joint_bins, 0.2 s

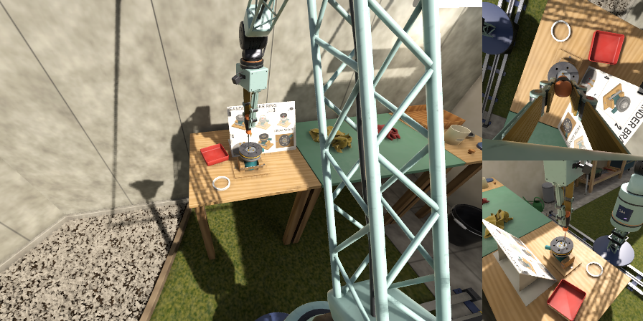R joints -1 33 93 0 55 -106, 826 9 319, 0 0 -100, 96 28 0, 31. Torso joints 162. Base. Camera 62 195 778, 73 -14 -67, -19 -98 0

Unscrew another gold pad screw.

128 128 128 128 128 191 32 128 128 128 128
